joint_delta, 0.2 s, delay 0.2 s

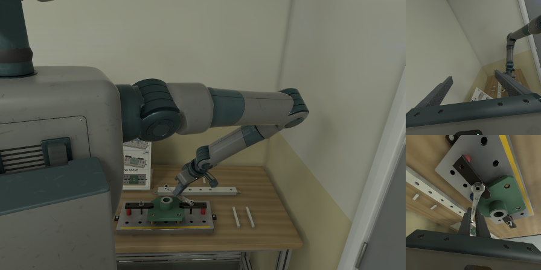R joints 26 86 -77 119 22 -23 53, 429 -459 93, 50 20 -84, -36 93 1, 12. L joints 50 17 -6 106 101 -82 133, 597 49 615, 4 -100 -7, -94 -1 -35, 128. Torso joints 929. Base. Camera -497 -53 805, 80 -44 -41, -46 -89 6

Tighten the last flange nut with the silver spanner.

R470493529522408401700488 B500500500
